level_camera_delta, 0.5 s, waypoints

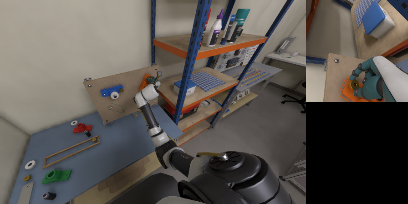R -22 362 649, -49 0 87, 76 50 42, 2, tips 2 35 125, 27 59 126, 7 44 73, -9 40 66, -21 40 60. Base. Head -30 42. Camera 1544, 0 67 74, 100 0 0

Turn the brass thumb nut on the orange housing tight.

R500500500500500500499t514502498i490498498m500500500r500500500l500500500 B500500500
